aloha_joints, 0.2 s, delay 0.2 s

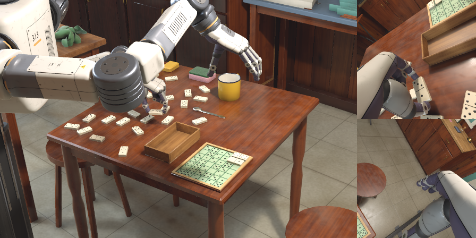R joints 90 14 -76 86 -126 91 -113, 625 17 375, 0 0 -100, 100 0 0, 96, tips 15 -12 123, 21 106 124, 4 106 125, -13 107 122, -28 104 102. L joints -30 15 30 125 46 -65 -28, 341 375 63, 9 -2 -100, -98 19 -9, 30, tips 15 -15 125, 15 -75 125, 6 -45 63, -10 -42 57, -22 -41 51. Torso joints 736. Base. Camera 687 -1289 983, -14 86 -49, 99 13 -5
[-0.526, 0.263, 0.529, 2.182, 0.802, -1.128, -0.485, 0.31, 0.015, -0.015, 0.125, 0.015, -0.075, 0.125, 0.006, -0.045, 0.063, -0.010, -0.042, 0.057, -0.022, -0.041, 0.051, 1.571, 0.239, -1.322, 1.497, -2.199, 1.587, -1.970, 1.00, 0.015, -0.012, 0.123, 0.021, 0.106, 0.124, 0.004, 0.106, 0.125, -0.013, 0.107, 0.122, -0.028, 0.104, 0.102, 0.736, 0.000, 0.000, 0.000]

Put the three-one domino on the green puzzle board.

[-0.242, 0.268, 0.269, 2.101, 0.610, -1.193, -0.381, 0.15, 0.016, -0.027, 0.123, 0.016, -0.063, 0.123, 0.006, -0.045, 0.063, -0.011, -0.042, 0.056, -0.022, -0.042, 0.050, 1.570, 0.240, -1.322, 1.497, -2.199, 1.586, -1.970, 1.00, 0.015, -0.012, 0.123, 0.021, 0.106, 0.124, 0.004, 0.106, 0.125, -0.013, 0.107, 0.122, -0.028, 0.104, 0.102, 0.736, 0.000, 0.000, 0.000]
